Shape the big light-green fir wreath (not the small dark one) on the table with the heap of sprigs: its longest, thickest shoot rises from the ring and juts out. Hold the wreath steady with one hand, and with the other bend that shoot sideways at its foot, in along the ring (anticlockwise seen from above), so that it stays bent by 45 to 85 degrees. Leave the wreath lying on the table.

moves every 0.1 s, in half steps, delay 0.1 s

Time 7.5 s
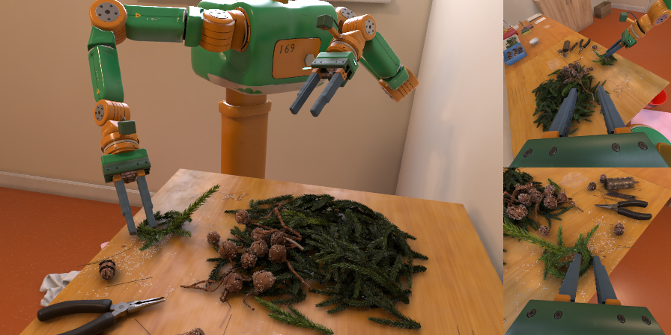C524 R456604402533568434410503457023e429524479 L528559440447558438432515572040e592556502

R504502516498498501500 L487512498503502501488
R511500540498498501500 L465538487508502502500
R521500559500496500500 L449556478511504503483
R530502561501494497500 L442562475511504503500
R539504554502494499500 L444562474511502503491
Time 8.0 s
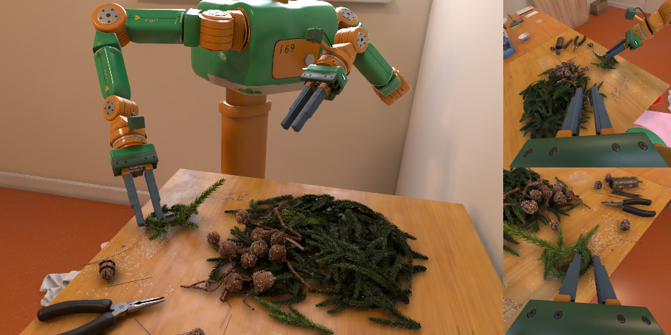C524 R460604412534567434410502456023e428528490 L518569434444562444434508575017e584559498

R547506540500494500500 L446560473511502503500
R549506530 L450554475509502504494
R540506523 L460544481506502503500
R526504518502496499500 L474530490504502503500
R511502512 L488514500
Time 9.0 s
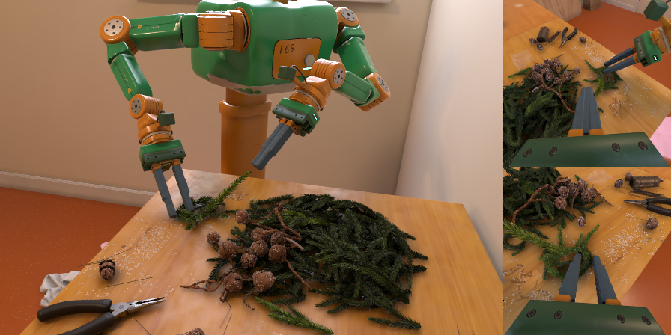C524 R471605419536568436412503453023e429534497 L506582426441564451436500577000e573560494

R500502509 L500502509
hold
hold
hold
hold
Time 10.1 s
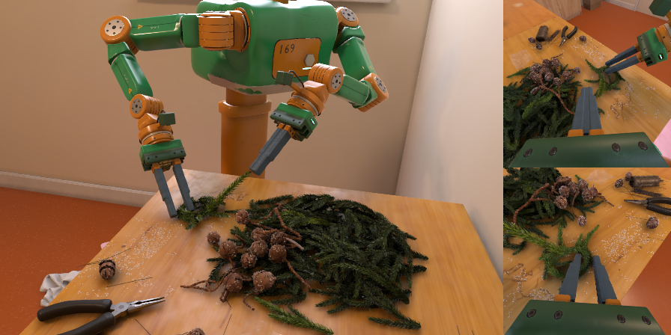C524 R471605420536568436412503453023e429534498 L504586424441564450436502577000e570561494

L478534489
L481522499497500499500
L484510513
L490502528
L490500540
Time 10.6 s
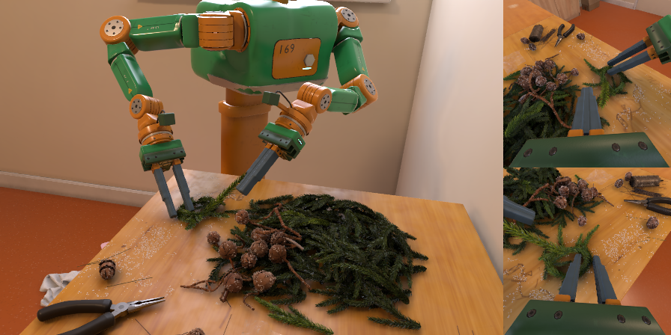C524 R471605419536568436412503453023e429534498 L498592421441563449437504578000e566562494

L487500546
L485502543
L484504541
L482506537
L480508534
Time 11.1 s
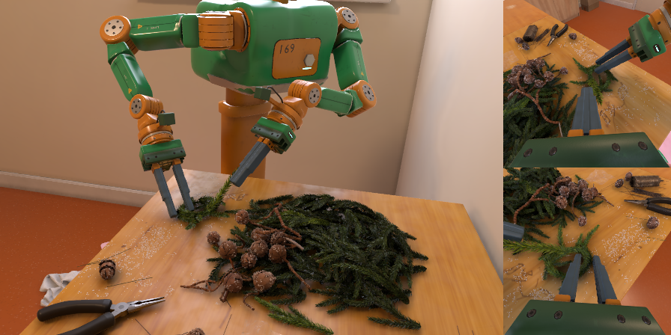C524 R471605420537568436412503453023e429534497 L495592431441563449437504578000e566567498

L478510531
R500500504 L479510528
L481510524
L485508518
L492508514
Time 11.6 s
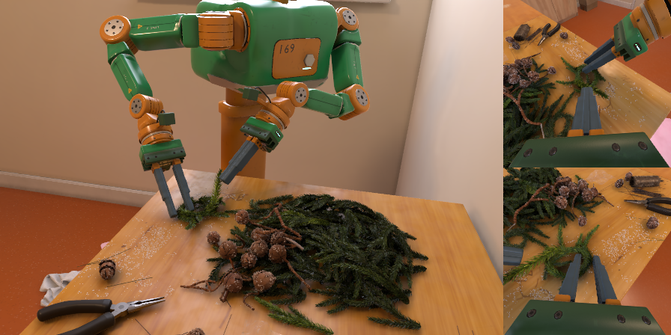C524 R471605420536568436412503453023e429534498 L489595436441563449437504578000e563569500

L499502510
L512484514
L526466518
L532448521499500498500e519486489
L530436525
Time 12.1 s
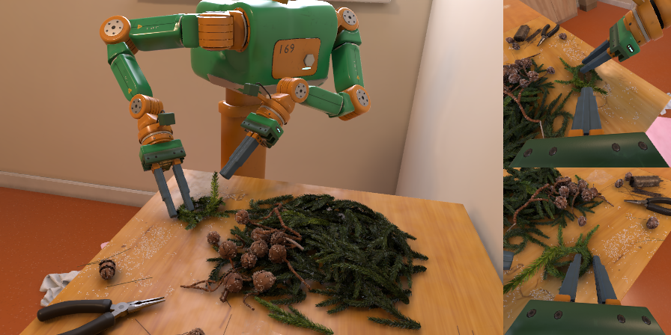C524 R471605419537568436412503453023e429534498 L492590439441563449437504578000e567569501

L523442524
L515456519
L507478512
L502494508
hold
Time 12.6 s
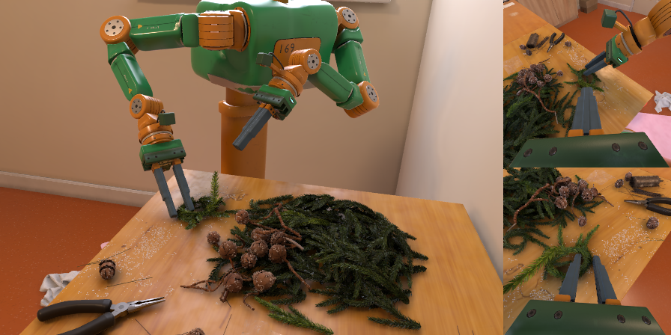C524 R471605419536568436412503453023e429534498 L496578443441563449437504578000e569566499

hold
hold
hold
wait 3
R480500497500502500500
R460498486
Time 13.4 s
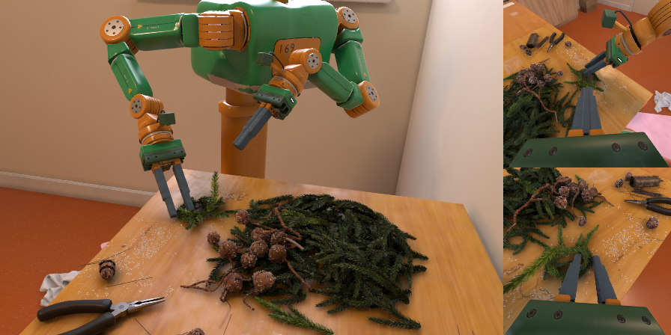C524 R470605419536568436412503453023e429533497 L497578443441563449437504578000e569566499

R446498473500504500500
R443498459
R454498446498506501500 L501502506
R470498434498506501500
R482498430499506503500
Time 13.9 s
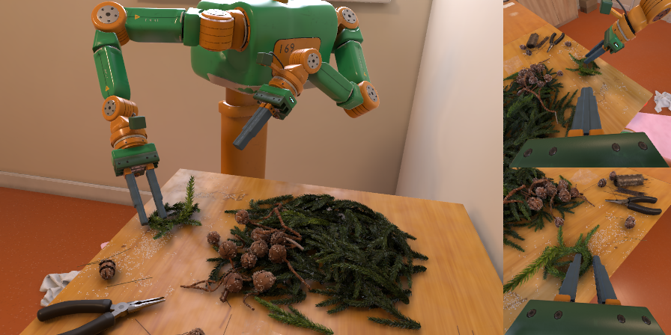C524 R457605408535568435411503455023e428526482 L497579443442563449437504578000e569566499

R492500429501506502500
R513502433
R532504439498504501500
R536502450
R535504464500502500500
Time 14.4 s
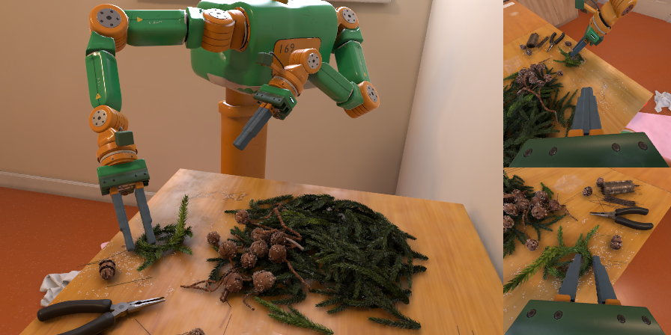C524 R460605388533568435409503458023e433527466 L497579443442563449437504578000e569566499

R528510480
R518514492
R510512501
hold
hold
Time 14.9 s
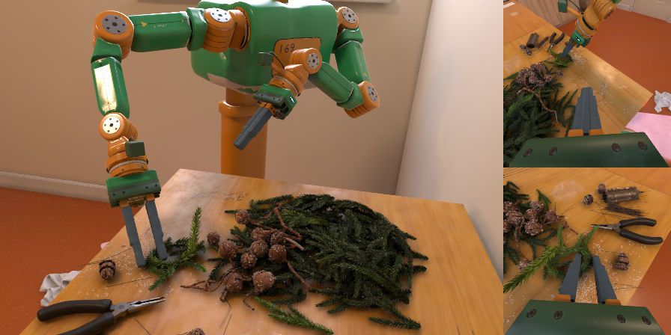C524 R464605382532568435409503459023e436529461 L497578443441563449437504578000e569566499

hold
hold
R501510513501500502510
R498508513501500502506
R495490516
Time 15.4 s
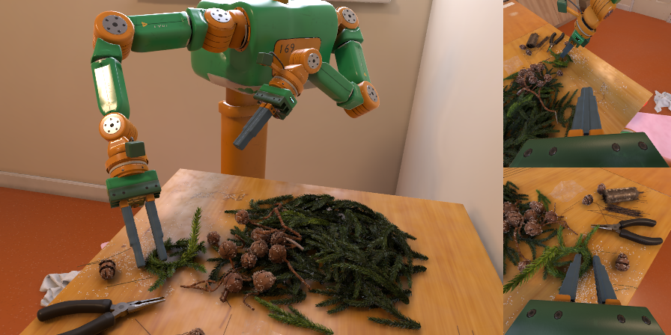C524 R464605381532569435409503459032e436529461 L497578443441563449437504578000e569566499

R494470517500502500500 Le499494494
R495452519498502501513
R495430528
R491418533496498500513
R491430533
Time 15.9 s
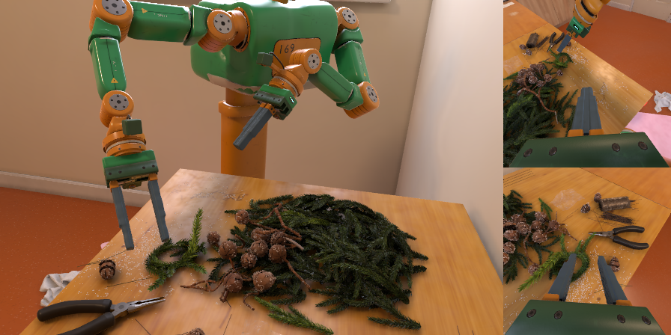C524 R463592383530569434408502460048e435515466 L497578443441563449437504578000e569566499

R493450524
R495476516
hold
hold
R499500510
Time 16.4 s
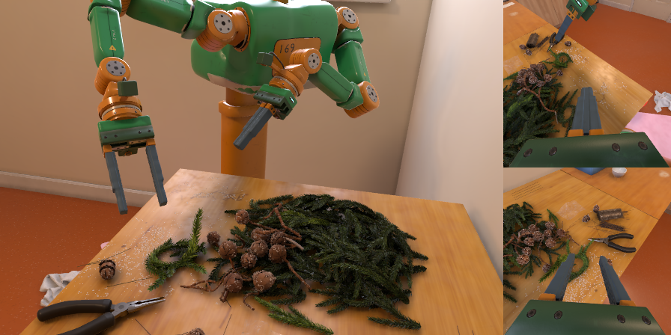C524 R462583386531568434409502460048e435510469 L497579443441563449437504578000e569566499

hold
hold
hold
hold
hold
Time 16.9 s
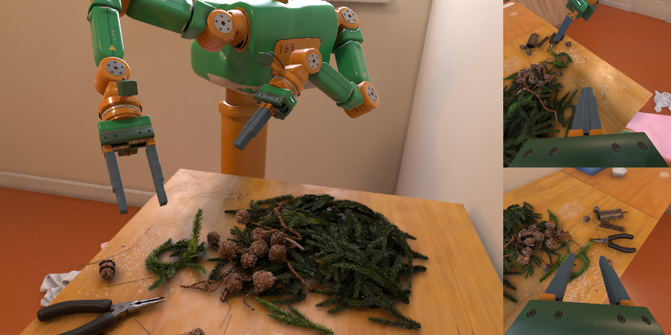C524 R462583386531568434409502459048e435509469 L497578443441563449437504578000e569566499

hold
hold
hold
hold
hold
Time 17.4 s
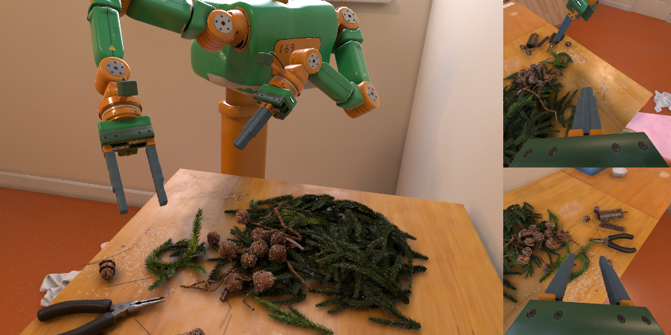C524 R462583386531568434409502459048e435510469 L497578443441563449437504578000e569566499

done
